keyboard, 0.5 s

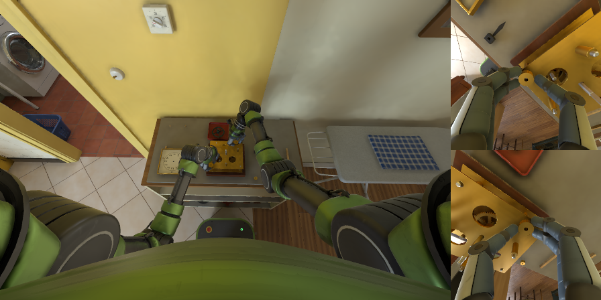R 60 837 475, 1 100 1, 77 -1 64, 21, tips 0 -21 146, 12 17 147, -12 17 146. L -77 835 339, -1 100 -1, 71 2 71, 22, tips 0 23 145, 12 -16 147, -12 -16 146. Base. Head 0 63. Camera 953, 0 89 45, 100 0 0

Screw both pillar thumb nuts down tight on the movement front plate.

R> w1 e32 x19 thumb 0 6 -3 index 0 -6 -1 middle 0 -6 -2 L> s1 e32 x19 thumb 0 -12 -3 index 0 6 -3 middle 0 6 -2
